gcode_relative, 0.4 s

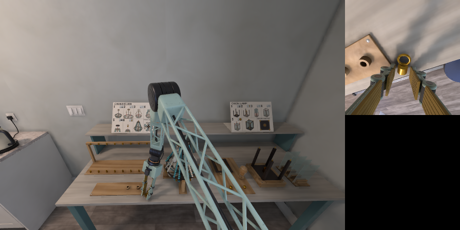R 598 397 25, -35 24 -91, -56 -83 0, 38. Base. Camera 72 209 907, 91 -1 -42, -1 -100 0

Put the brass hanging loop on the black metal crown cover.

G91 G1 X0.1 Y-0.2 Z-0.4 A0.0 B0.0 C0.0 S21.0
